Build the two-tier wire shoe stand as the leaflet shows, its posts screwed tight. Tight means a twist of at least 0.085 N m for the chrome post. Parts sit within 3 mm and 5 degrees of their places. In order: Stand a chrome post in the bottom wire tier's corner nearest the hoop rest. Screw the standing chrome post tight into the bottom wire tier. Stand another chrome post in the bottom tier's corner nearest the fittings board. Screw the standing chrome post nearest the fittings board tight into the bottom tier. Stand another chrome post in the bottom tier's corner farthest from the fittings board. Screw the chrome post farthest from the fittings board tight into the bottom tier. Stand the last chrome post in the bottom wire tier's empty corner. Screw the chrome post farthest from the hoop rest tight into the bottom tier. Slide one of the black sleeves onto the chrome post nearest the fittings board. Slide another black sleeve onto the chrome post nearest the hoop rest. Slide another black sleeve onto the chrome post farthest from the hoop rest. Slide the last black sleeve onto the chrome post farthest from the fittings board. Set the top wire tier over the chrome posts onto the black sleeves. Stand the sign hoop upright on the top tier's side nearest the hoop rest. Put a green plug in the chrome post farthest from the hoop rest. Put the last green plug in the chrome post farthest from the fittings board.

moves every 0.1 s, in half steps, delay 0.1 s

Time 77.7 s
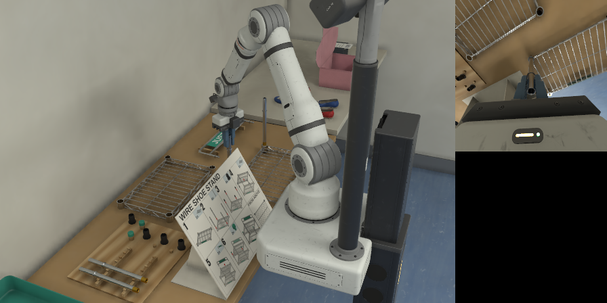C531 R491745675499600500576500565015e523617621

R503500500500486500509
R503500500500450500500
R502500501500414500500
R500500500501396498500
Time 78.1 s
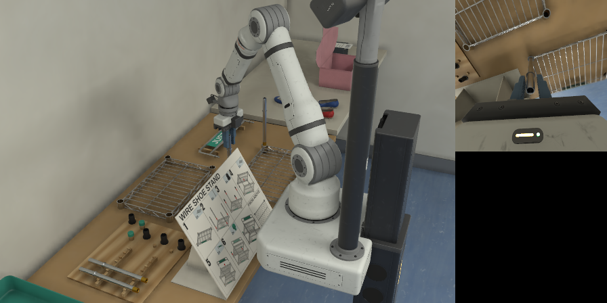C531 R491745675499600500558500582024e523617621

R500500500501394498500
R500500500500394500500
R500500500500392500500
R500500500500392500500
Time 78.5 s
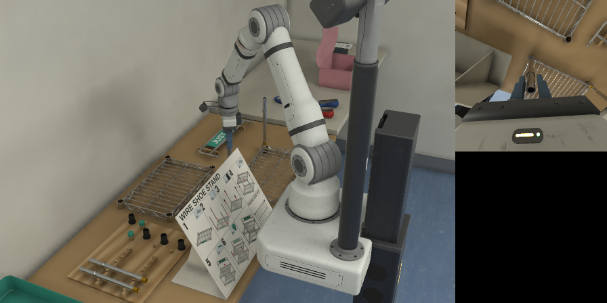C531 R491746675499600500484500599024e523617621

R500498500500394500500
R500498500500394500500
R500500500501394498500
R500500500501392498500
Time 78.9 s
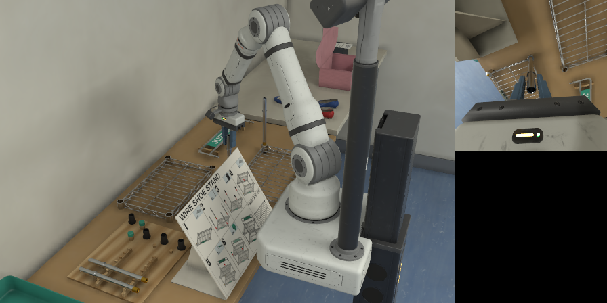C531 R491745675499600500419499559024e523617621

R500500500500392500500
R500500500500394500500
R500500500500394500500
R500500500501394498500
